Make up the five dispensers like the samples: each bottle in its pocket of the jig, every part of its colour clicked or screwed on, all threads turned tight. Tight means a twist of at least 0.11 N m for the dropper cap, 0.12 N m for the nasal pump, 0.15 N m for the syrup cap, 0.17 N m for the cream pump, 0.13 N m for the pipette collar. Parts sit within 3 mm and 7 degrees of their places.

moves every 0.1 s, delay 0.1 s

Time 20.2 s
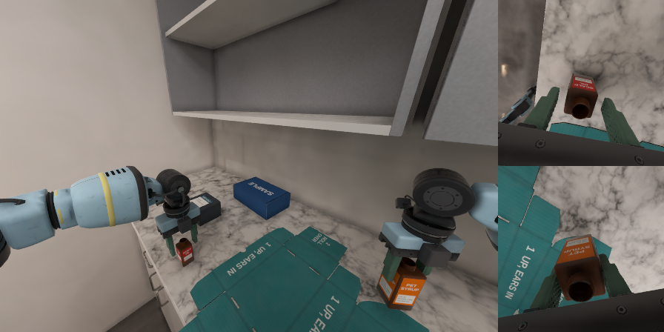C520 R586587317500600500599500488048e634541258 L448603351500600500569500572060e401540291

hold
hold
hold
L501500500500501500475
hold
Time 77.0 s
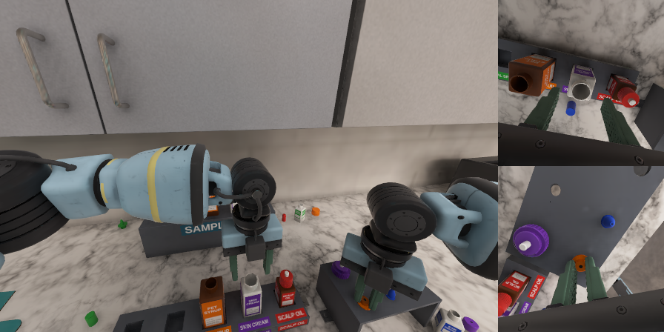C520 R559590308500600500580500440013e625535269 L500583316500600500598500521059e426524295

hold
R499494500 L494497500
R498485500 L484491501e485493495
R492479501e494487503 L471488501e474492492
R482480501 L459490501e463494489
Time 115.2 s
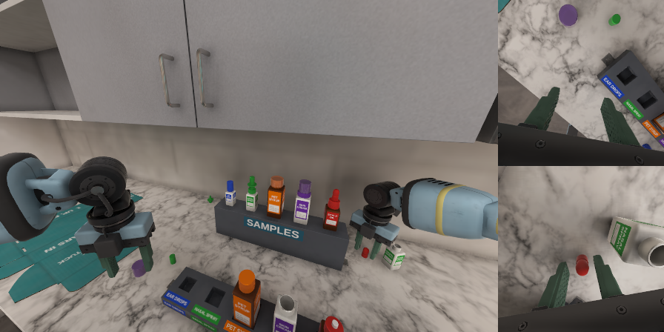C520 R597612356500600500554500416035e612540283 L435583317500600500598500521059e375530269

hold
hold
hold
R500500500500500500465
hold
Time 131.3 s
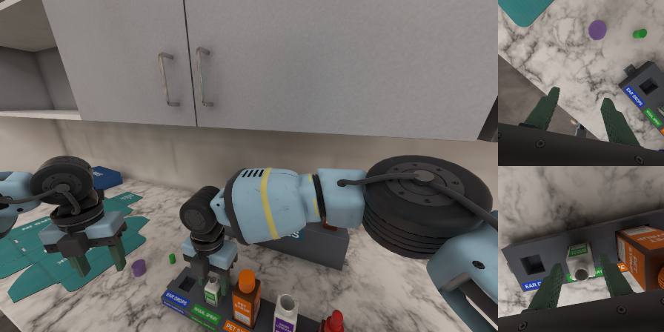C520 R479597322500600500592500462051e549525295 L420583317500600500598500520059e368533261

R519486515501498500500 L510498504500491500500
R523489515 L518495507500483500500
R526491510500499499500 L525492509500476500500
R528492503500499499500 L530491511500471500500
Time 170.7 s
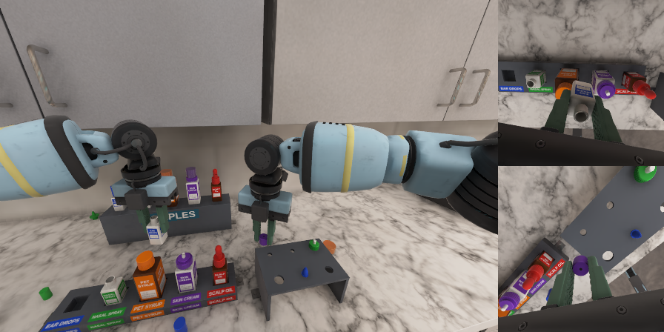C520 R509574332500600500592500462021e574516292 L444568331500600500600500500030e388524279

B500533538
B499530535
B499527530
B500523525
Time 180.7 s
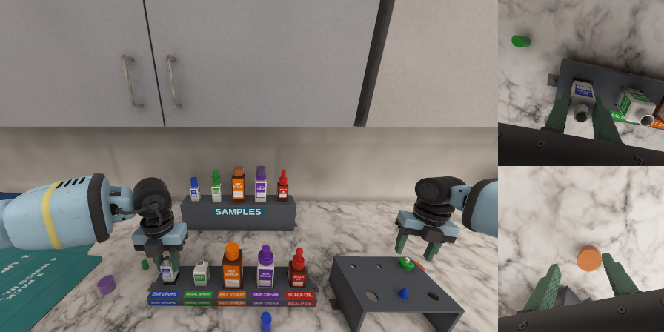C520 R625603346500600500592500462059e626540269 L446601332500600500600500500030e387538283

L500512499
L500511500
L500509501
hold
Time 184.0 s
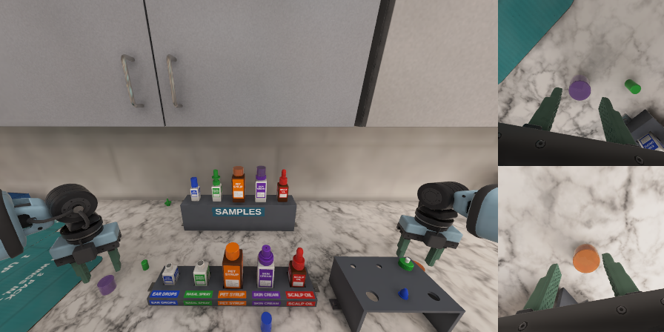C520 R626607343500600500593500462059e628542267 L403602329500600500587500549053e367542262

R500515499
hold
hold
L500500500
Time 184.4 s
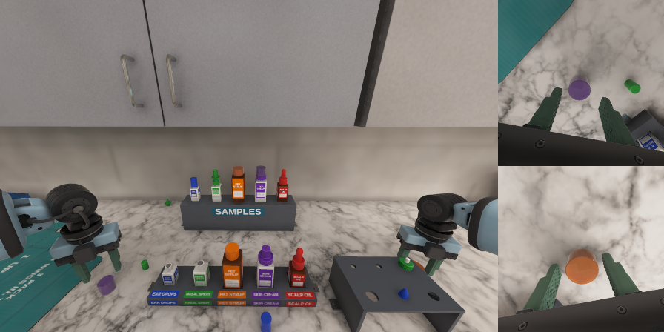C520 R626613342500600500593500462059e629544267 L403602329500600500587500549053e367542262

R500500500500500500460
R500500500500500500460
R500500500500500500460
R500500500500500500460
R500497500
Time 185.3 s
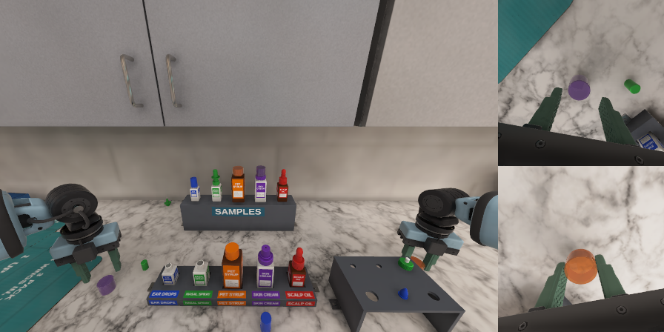C520 R624608342500600500593501462040e629541266 L403602329500600500587500549053e367542262

R473452497
R471454497
R465460497
R459467496e489480507
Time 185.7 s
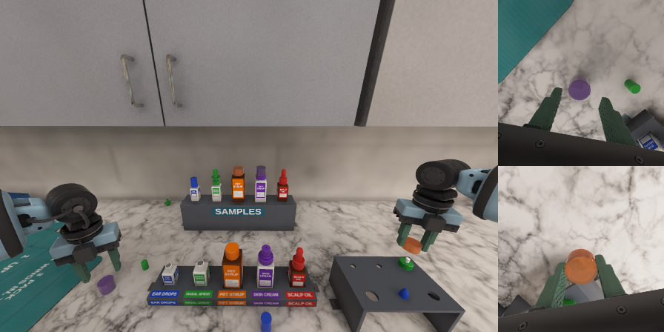C520 R614587341499600500593501462040e628533266 L403602329500600500587500549053e367541262

R453477496
R449485495500501499500
R446492495
R445494495
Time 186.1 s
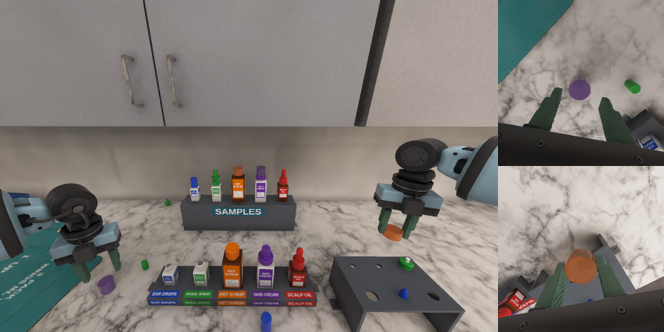C520 R594577340500600500592500462040e623527269 L403602329500600500587500549053e367542262

R445495495e480488514
R445495495
R445495495
R445496496
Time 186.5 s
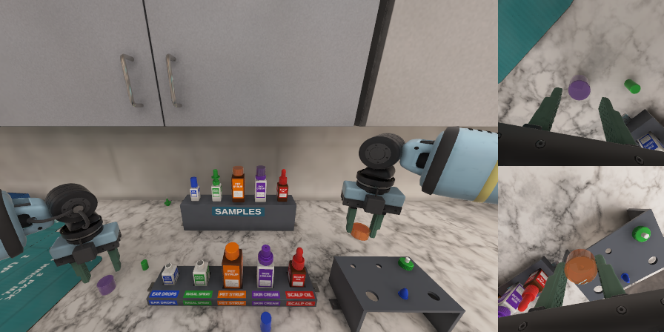C520 R567574338500600500592500462040e611521278 L403602329500600500587500549053e367542262

R445496496e469490517
R445496495e466490517
R445497495e465492516
R445498496e463494515
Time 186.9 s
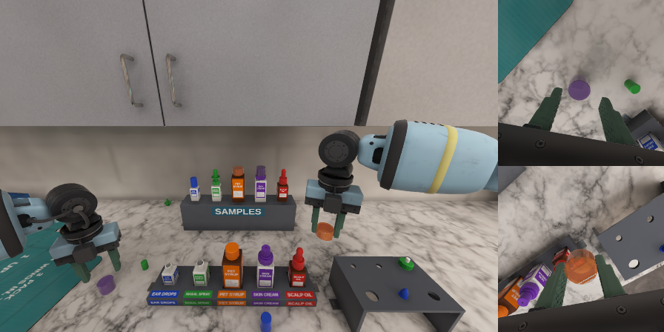C520 R546572336500600500592500462040e601518283 L403602329500600500587500549053e367541262

R445499496e460495514
R445499496e458497513
R445499495e456497511
R445500495e455499509
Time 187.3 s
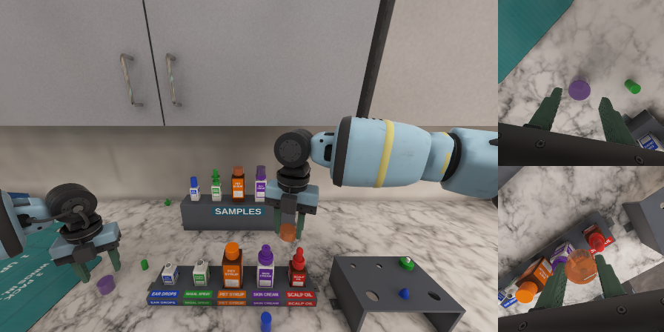C520 R522571335500600500592500462040e583516289 L403602329500600500587500549053e367541262

R446500496e453501507
R448500496e454502504
R458501496e462503502
R470500497e472503501
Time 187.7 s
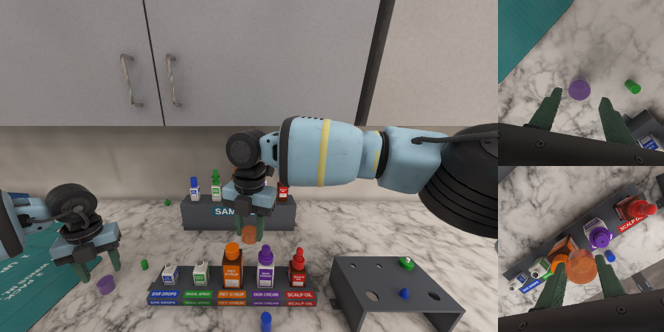C520 R498571333500600500592500462040e563516292 L403602329500600500587500549053e367541262

R485501499e485501500
R495501500e496501500
hold
hold
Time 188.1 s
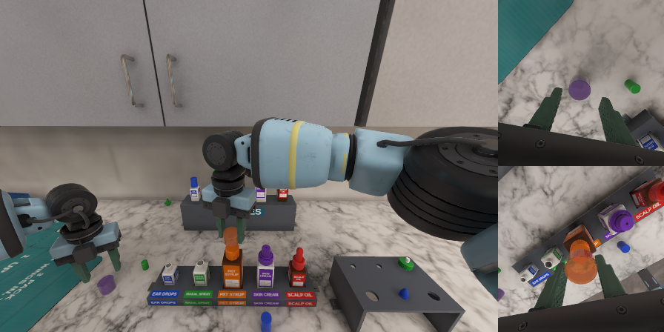C520 R490571332500600500592500462040e555517293 L403602329500600500587500549053e367542262

R500508501
R500515501
R500516501
R500512501
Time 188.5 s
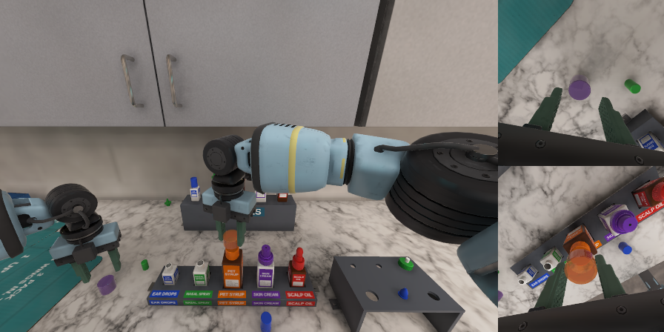C520 R490575333500600500592500462040e556519293 L403602329500600500587500549053e367542262

R500511500
R500511499
R500511500
R501509500
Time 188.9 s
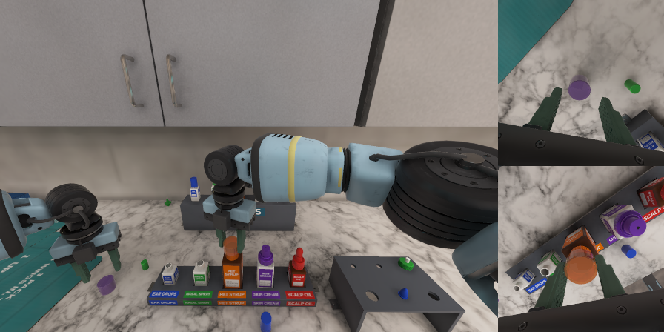C520 R490580333500600500592500462040e556521294 L403602329500600500587500549053e367542262

R501505500
R500502500
hold
hold
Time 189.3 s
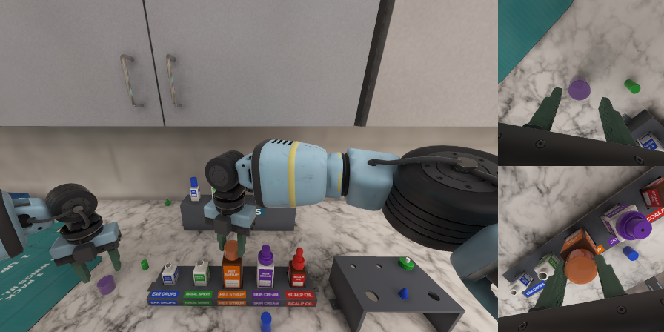C520 R490582333500600500592500462040e556523295 L403602329500600500587500549053e367542262

R500503500e499498499
R500506500
R500509500
R500511500
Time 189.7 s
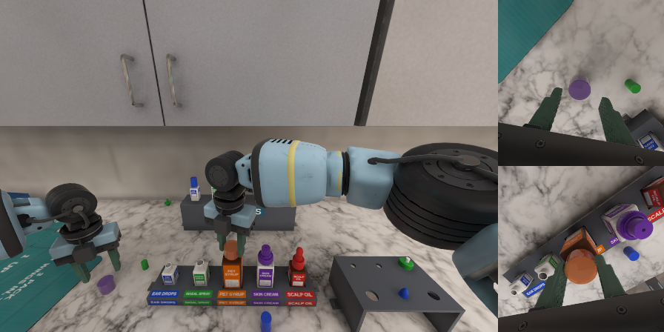C520 R490582333499600501592501462040e556522295 L403602329500600500587500549053e367542262

R500513500
R500515500
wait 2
R500511500
R500506500
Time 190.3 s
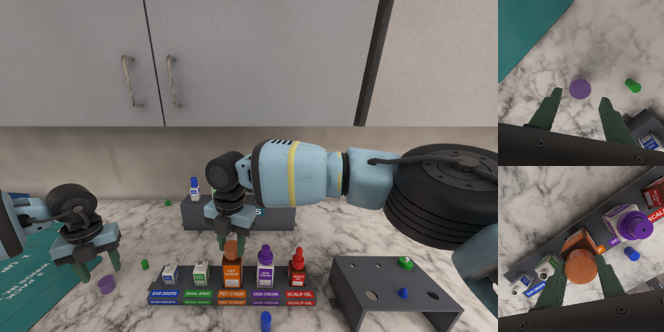C520 R490582333499600501592501462040e556522295 L403602329500600500587500549053e367542262

R500501500
R500497500
R500495500
R500495499
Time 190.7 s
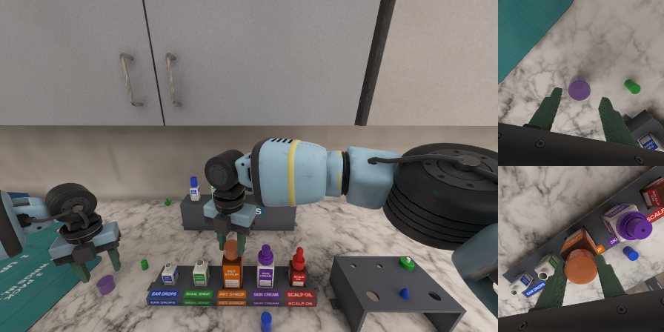C520 R490581333500600500592500462040e556522294 L403602329500600500587500549053e367541261

hold
hold
R500500501
hold
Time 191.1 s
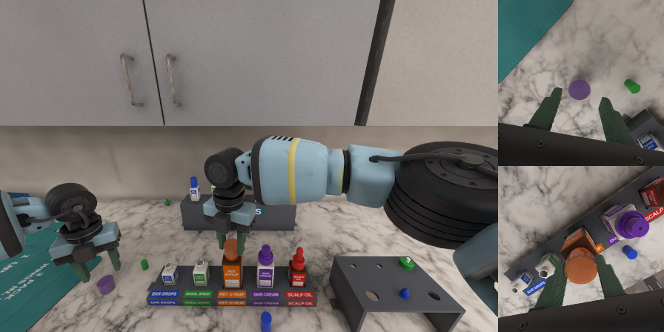C520 R490580332500600500592500462040e556521294 L403602329500600500587500549053e367541261

R500501500
R500505500
R500510500
R500512500
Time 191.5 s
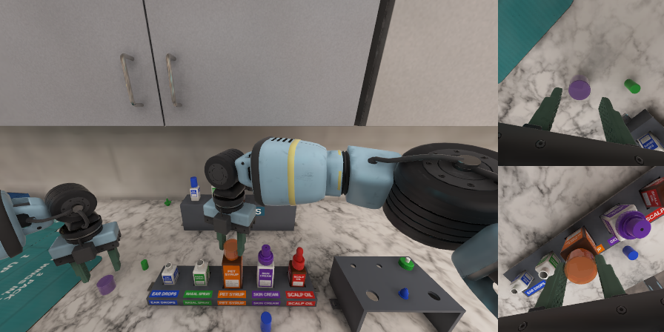C520 R490582333500600500592500462040e556522295 L403602329500600500587500549053e367541262

R500513500
R500516500
R500519500
R500520500
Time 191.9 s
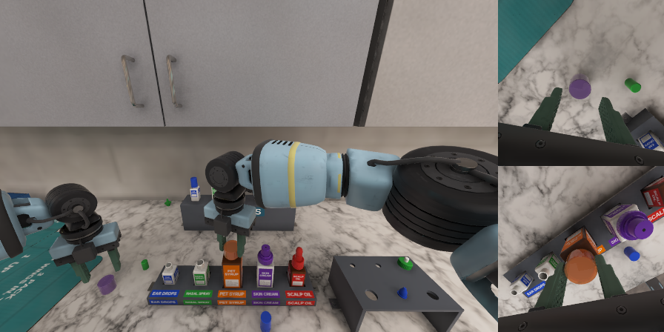C520 R490583333499600501592501461040e556523296 L403602329500600500587500549053e367542262

R500517499e500504501
R500511499e500501500
R500505499e500501500
R500499499e499500500
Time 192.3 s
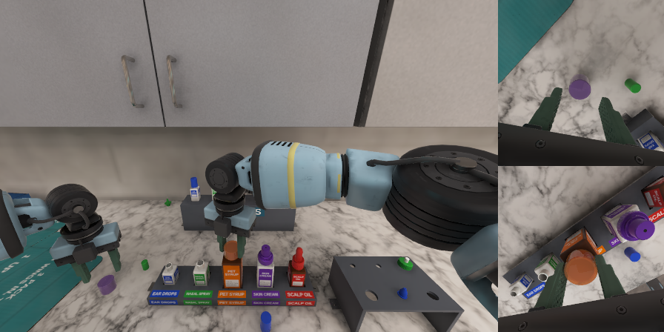C520 R490583333499600501592501461040e556522295 L403602329500600500587500549053e367542262

R500494499e499497499
R500492499e499495498
R500494499
hold
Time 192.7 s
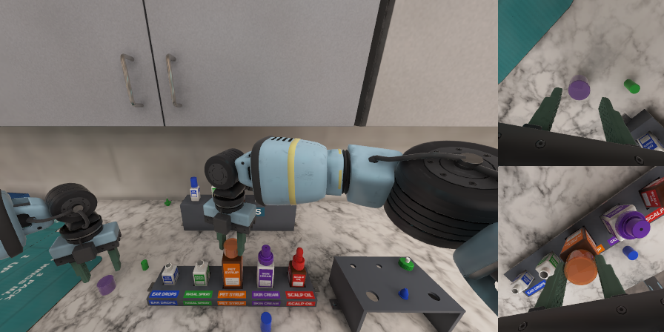C520 R490581333500600501592501462040e556521294 L403602329500600500587500549053e367541262

hold
R500499500
hold
hold
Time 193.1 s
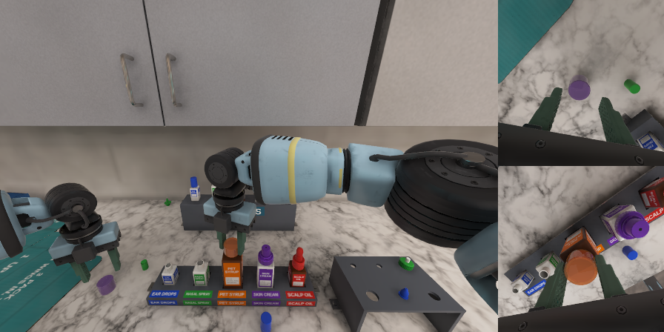C520 R490580333500600501592500462040e556521294 L403602329500600500587500549053e367541261

R500505499499500500500
R500509499
hold
R500503499
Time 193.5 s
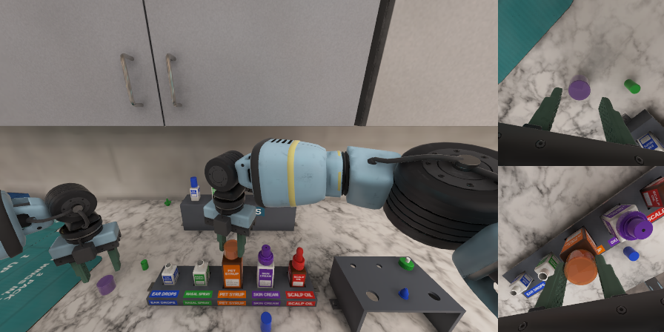C520 R490583333500600500592500462040e556522294 L403602329500600500587500549053e367541261

hold
hold
R500500500499499500518
hold
hold
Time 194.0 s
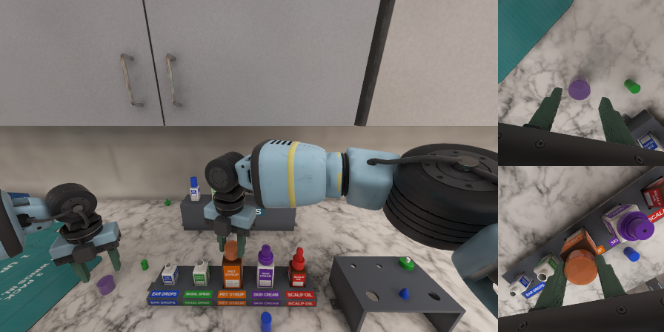C520 R490583333500600500593500462042e556522295 L403602329500600500587500549053e367541262

hold
R500498500
R501489500
R502478500
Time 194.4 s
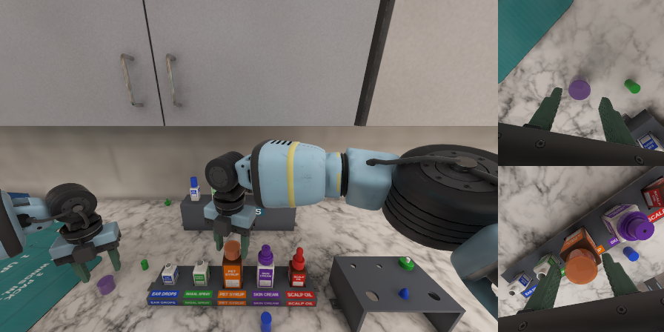C520 R490583333500600500593500462058e556522295 L403602329500600500587500549053e367541262

R508477500500496500500
R516483500500492500500
R528490500500486500500e527492497
R540494499500480500500
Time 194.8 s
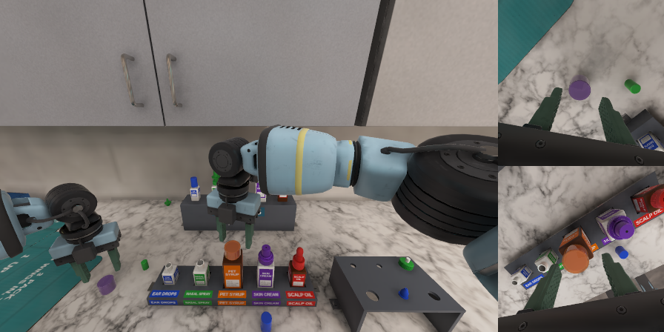C520 R493574333500600500595500468058e559519294 L403602329500600500587500549053e367541262

R551496498500474500500
R558497498500470500500
R562498498499469500500e555504489
R562500498499468500500e553505485
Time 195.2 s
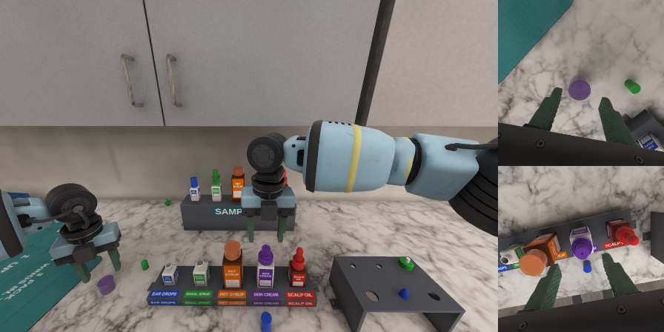C520 R514572332500600501600500504058e580519292 L403602329500600500587500549053e367541262

R562501499500468500500e551509483
R562502499500468499500e548512481
R562502499500468499500e544512479
R562504498499468500500e541512477
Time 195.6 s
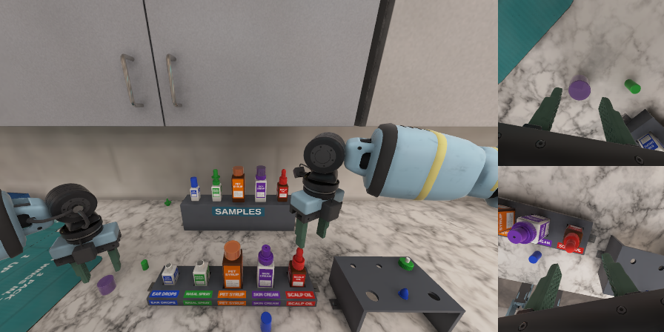C520 R544573331500600501584500554058e607523282 L403602329500600500587500549053e367542262

R562504498499468500500
R562505499500468500500
R561506499500468500500
R559506499500468499500e527514475
